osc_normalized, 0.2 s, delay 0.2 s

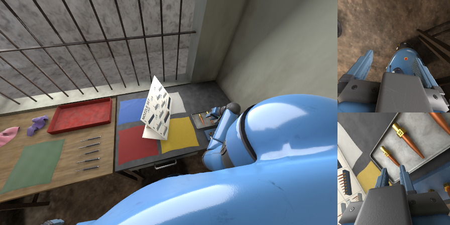R 401 -512 938, 42 13 -90, -65 -65 -40, 28. L 180 550 883, 0 0 -100, 71 -71 0, 94. Base. Head -25 54. Camera 97 -30 1661, 53 -24 -81, -41 -91 0

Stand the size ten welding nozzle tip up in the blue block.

[0.077, 0.030, -0.057, -0.129, 0.047, 0.186, 0.41, 0.000, 0.000, 0.000, 0.000, 0.000, 0.000, -1.00, 0.000, 0.000, 0.000, 0.000, 0.000]
